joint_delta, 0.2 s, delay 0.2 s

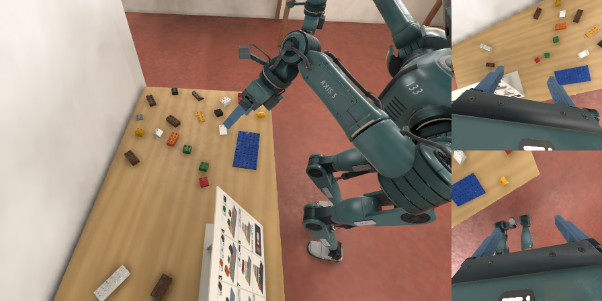R joints 125 47 -105 102 115 -97 53, 429 -216 321, 0 0 -100, 0 -100 0, 110. L joints 132 49 -110 97 89 -86 26, 542 293 382, 50 18 -85, -22 -92 -33, 90. Torso joints 325. Base. Camera 439 726 815, 18 -58 -79, -95 -32 2

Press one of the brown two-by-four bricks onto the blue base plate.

R500499500499501499501500 L500501500500500500499500 B535520464
